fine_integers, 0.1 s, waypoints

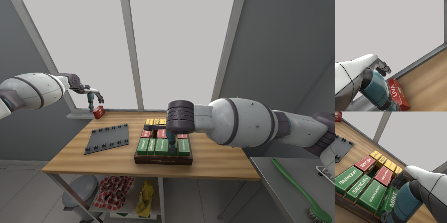R 600 -8 1016, 0 -2 -100, 100 1 0, 74, tips 22 11 154, 30 105 154, 5 105 154. L 950 567 1012, -1 1 -100, -100 1 1, 114, tips 21 9 153, 30 -125 155, 6 -125 155. Base. Head 2 32. Camera 222 3 1423, 85 3 -53, 3 -100 0
59972,-774,101628,22001,22175,-266,7395,2153,1100,15353,2978,10539,15440,534,10530,15438,94970,56738,101168,22120,-22302,-171,11397,2141,928,15321,3007,-12495,15482,586,-12522,15484,0,0,0,338,5601

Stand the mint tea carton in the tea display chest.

59972,-774,99228,22012,22332,-134,5969,2186,2717,15255,2972,9665,15402,550,9738,15341,95038,56704,101231,22116,-22299,-179,11349,2130,859,15332,2997,-12454,15483,590,-12475,15480,40,-43,6,229,5644
